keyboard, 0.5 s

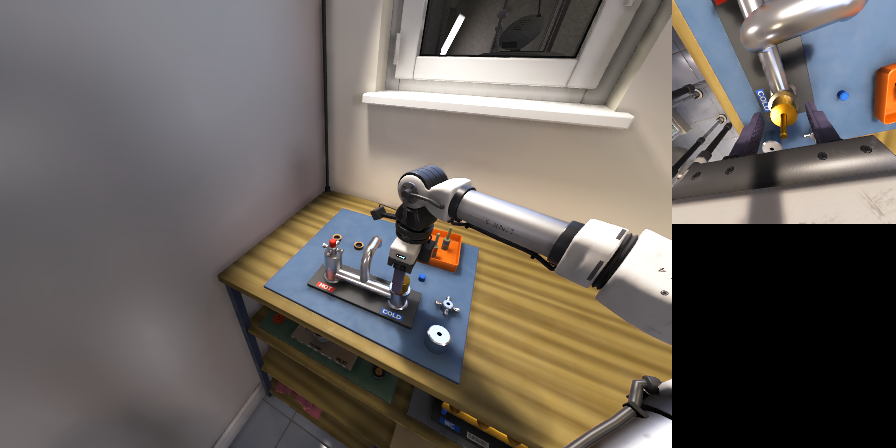R 148 422 391, 0 100 0, 53 0 85, 58. Base. Camera 527, 0 58 82, 100 0 0

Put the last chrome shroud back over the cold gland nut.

> d8 r49 s14 q6
